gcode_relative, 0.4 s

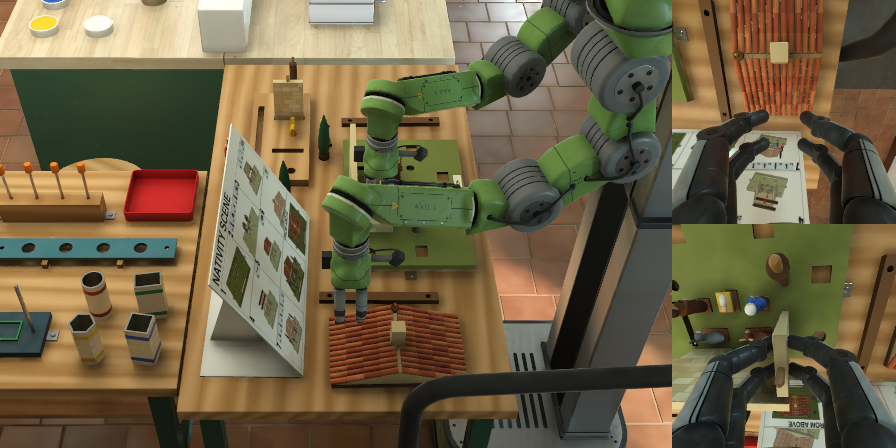R 416 -18 124, 1 -5 -100, 1 100 -5, 6, tips 18 -12 145, 18 9 144, -18 10 144, -18 -12 146. L 479 297 156, -1 1 -100, 1 100 1, 34, tips 18 25 146, 18 -25 146, -18 -25 146, -18 25 146. Base. Camera 516 1298 1383, -1 -70 -71, -100 0 1

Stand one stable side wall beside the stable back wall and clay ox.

T1 G91 G1 X0.3 Y0.8 Z-10.5 A0.0 B0.0 C0.0 S0.0
T2 G91 G1 X0.0 Y0.0 Z0.0 A0.0 B0.0 C0.0 S33.3
